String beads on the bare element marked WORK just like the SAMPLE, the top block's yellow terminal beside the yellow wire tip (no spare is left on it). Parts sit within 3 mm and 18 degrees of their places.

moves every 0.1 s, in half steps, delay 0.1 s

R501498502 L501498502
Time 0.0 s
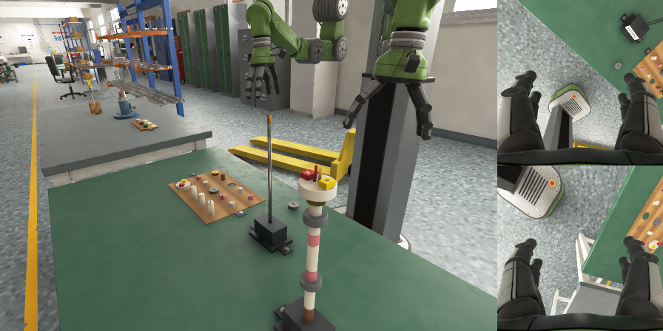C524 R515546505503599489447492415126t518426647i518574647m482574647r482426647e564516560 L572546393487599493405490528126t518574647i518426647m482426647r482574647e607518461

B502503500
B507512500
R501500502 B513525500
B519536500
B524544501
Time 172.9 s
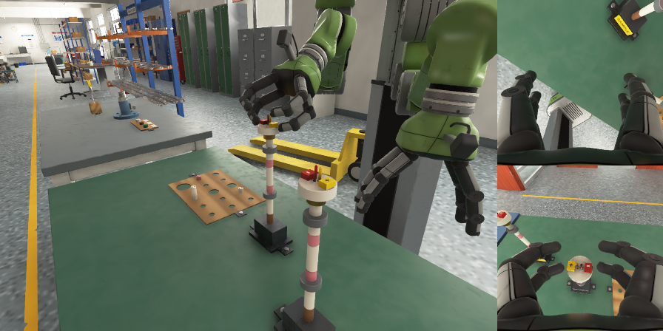C524 R507535374438554443432500573050t518467633i518533632m482533632r482467632e564532478 L562564341487599493405490528126t518574647i518426647m482426647r482574647e598533411

R520448520t500498502i500503504m500503504r500497504
R524450535501492502500t500495507i500509511m500507510r500491511
R526460552503484500500t500488513i500510512m500510512r500490512
R529474570503478497500t500486510i500515509m500515509r500486509
R532486583503472497500t500488506i500511505m500512505r500489505
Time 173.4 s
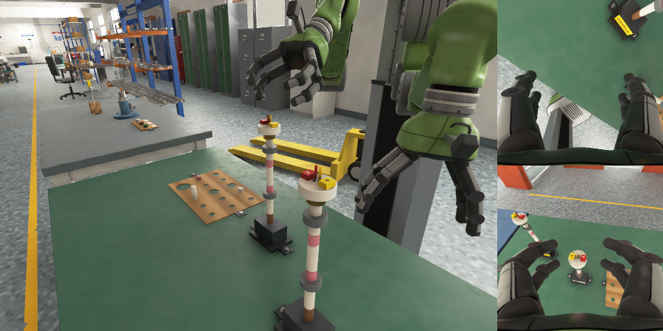C524 R512524381442554439428499569066t518460641i518542642m482541642r482458642e566531482 L562564341487599493405490528126t518574647i518426647m482426647r482574647e598533411

R530498587503468497500
R530504585503470497500
R524504571503476497500t500498500i500501500
R518504555503480497500e498520538 Le499498498
R513502536502486499500e498516520
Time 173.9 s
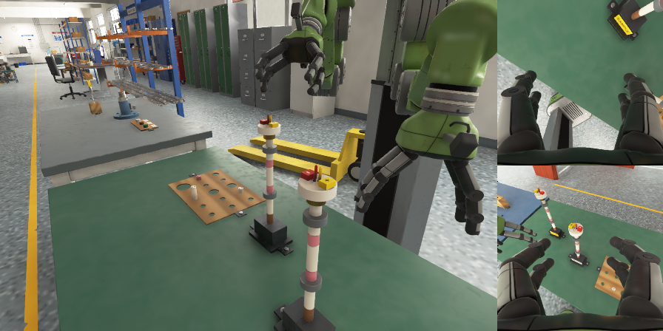C524 R521523404461556427412500547090t518448647i518553647m482553647r482447647e567538502 L562564342487599493405490528126t518574647i518426647m482426647r482574647e598533411

R508502522502492499500e498510510
Re500504503
R502500506
hold
hold
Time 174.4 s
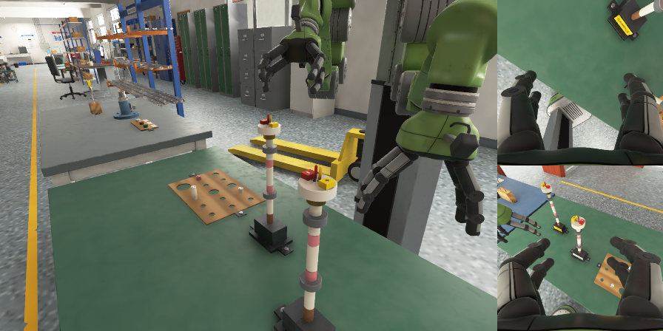C524 R523523407466557425409500542090t518447647i518553647m482553647r482447647e567541505 L562564341487599493405490528126t518574647i518426647m482426647r482574647e598533411

hold
hold
hold
hold
hold
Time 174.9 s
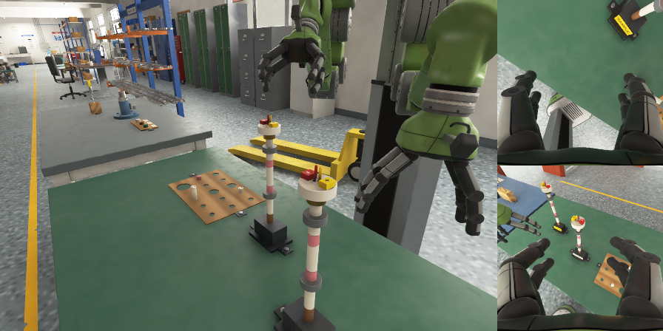C524 R523523407466557426409500542090t518447647i518553647m482553647r482447647e567541505 L562564341487599493405490528126t518574647i518426647m482426647r482574647e598533411

done
